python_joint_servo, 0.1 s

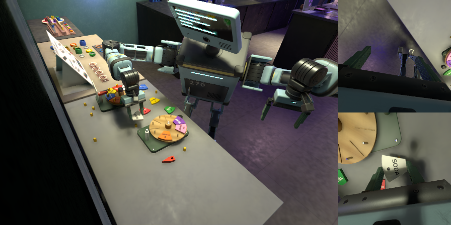R joints 142 70 -107 124 -84 77 1, 442 -299 77, 10 14 -99, 79 -61 0, 55. L joints 151 59 -88 103 -69 111 -131, 457 329 265, 0 0 -100, 0 -100 0, 110. Torso joints 324. Base. Camera 1098 77 740, -73 -22 -65, -32 94 5
right.servo_j([2.474, 1.221, -1.871, 2.168, -1.467, 1.352, 0.015])
right.gripper.move(0.055)
left.servo_j([2.637, 1.031, -1.541, 1.806, -1.197, 1.945, -2.290])
left.gripper.move(0.110)
torso.move(0.324)
base.move(0.000, 0.000, 0.000)

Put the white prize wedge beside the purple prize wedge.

right.servo_j([2.464, 1.183, -1.839, 2.211, -1.428, 1.345, -0.061])
right.gripper.move(0.044)
